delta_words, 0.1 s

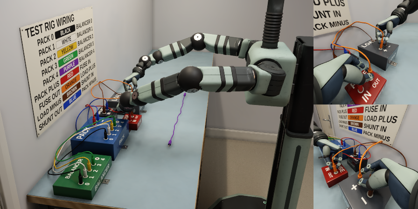R -122 579 1465, 14 74 -66, -97 -4 -24, 0, tips 13 30 104, 23 46 106, 5 38 53, -8 36 47. L -111 612 1333, 40 74 54, 80 0 -59, 0, tips 14 -31 104, 13 -50 105, 5 -38 53, -8 -36 47. Base. Camera 678, 0 40 92, 100 -1 0

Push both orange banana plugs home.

R left 1 down 1 near 1 tipaway 0t501514495i493484493m500499501r500500501 L right 2 down 6 near 1 tipaway 0t500486495i502513496m500500500r500500501 B500500500
